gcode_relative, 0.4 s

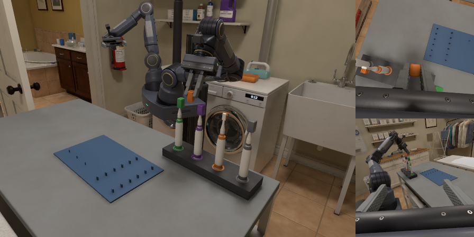R 315 -117 334, -5 100 -7, 100 5 -8, 110. L 194 712 277, 42 33 -85, 63 -78 1, 19. Base. Camera 508 1372 502, -35 -85 -40, -93 36 3

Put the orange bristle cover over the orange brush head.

T2 G91 G1 X-76.5 Y56.7 Z10.2 A0.7 B-1.3 C-9.0 S17.3
